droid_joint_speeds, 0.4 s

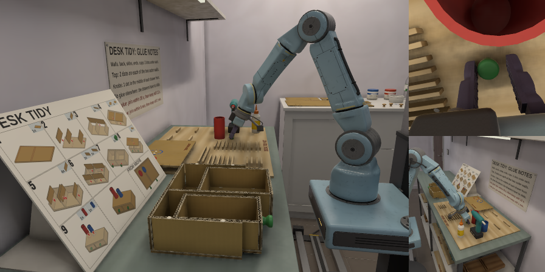R joints 30 18 1 124 32 22 -68, 489 -191 887, 44 0 -90, -1 -100 0, 32. Torso joints 404. Base. Camera 381 976 1205, 18 -95 -26, -98 -18 -3

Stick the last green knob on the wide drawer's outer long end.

[0.00, 0.00, 0.00, 0.00, 0.00, 0.00, 0.00, 0.76, 0.000, 0.000, 0.000, 0.000]
